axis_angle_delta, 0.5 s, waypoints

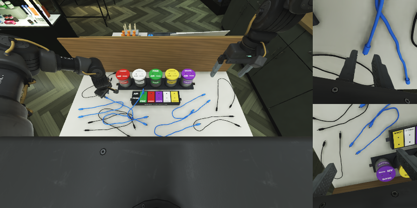R 432 -301 371, 0 0 -100, 0 100 0, 110. L 523 370 61, 16 30 -94, -89 45 -1, 27. Base. Head 0 63. Camera 114 0 708, 46 0 -89, 0 -100 0

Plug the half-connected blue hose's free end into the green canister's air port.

right position: 0.0 0.0 0.0
left position: 0.2 1.4 -4.2; rotation: -0.67 0.56 -0.49 3.7
base: 0.0 0.0 0.0
